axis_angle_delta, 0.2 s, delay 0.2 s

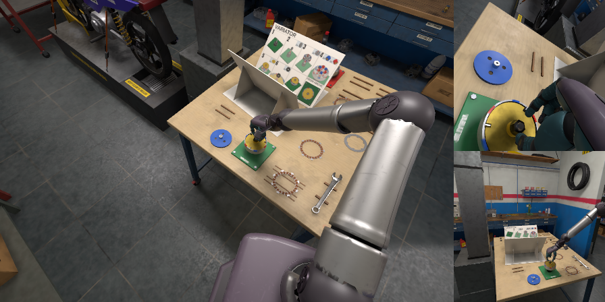R 590 251 127, 0 0 -100, 59 81 0, 14, tips 15 26 124, 15 67 125, 6 43 75, -10 40 66, -22 39 60. Base. Camera 9 178 912, 50 18 -85, 34 -94 0

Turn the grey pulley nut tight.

position: 0.0 -0.1 -1.9; rotation: 0.03 0.00 1.00 3.6; gripper: 1.4; thumb: 0.0 0.0 0.0; index: 0.0 0.0 0.0; middle: 0.0 0.0 0.0; ring: 0.0 0.0 0.0; little: 0.0 0.0 0.0
base: 0.0 0.0 0.0
